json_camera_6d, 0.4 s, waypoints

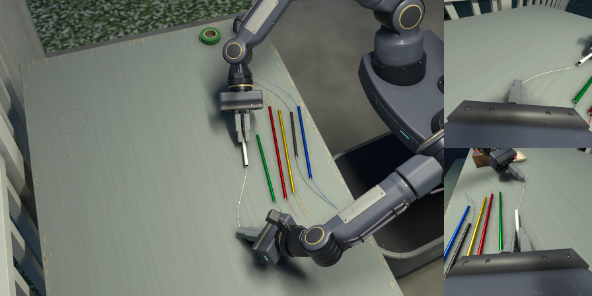R 56 -27 1474, 7 100 -3, -100 7 -3, 8. L 50 198 1324, -71 -2 70, 52 -69 51, 0. Camera 1196, -2 -60 -80
{"right": {"position": [0.056, -0.027, 1.474], "rotation": [0.029, -0.029, -0.999, -0.997, 0.066, -0.031], "gripper": 0.008}, "left": {"position": [0.050, 0.198, 1.324], "rotation": [-0.474, -0.727, -0.497, 0.522, -0.687, 0.506], "gripper": 0.000}}

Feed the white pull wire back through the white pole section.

{"right": {"position": [0.031, -0.052, 1.494], "rotation": [0.205, -0.063, -0.977, -0.925, 0.313, -0.215], "gripper": 0.007}, "left": {"position": [0.050, 0.200, 1.326], "rotation": [-0.478, -0.726, -0.494, 0.523, -0.687, 0.504], "gripper": 0.003}}
